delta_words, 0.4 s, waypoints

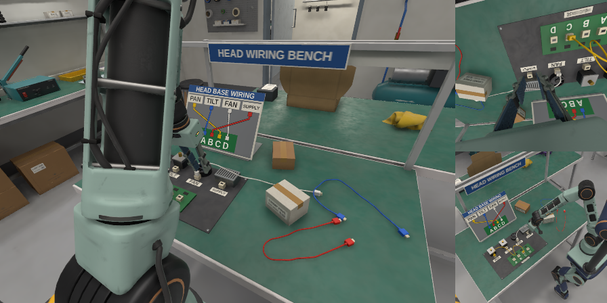R -125 445 580, 16 97 20, -90 6 43, 30. Base. Camera 1408, -4 56 83, 100 8 0

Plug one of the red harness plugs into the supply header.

R right 99 down 10 near 45 tipnear 19 ccw 18 tipleft 3 B500500500
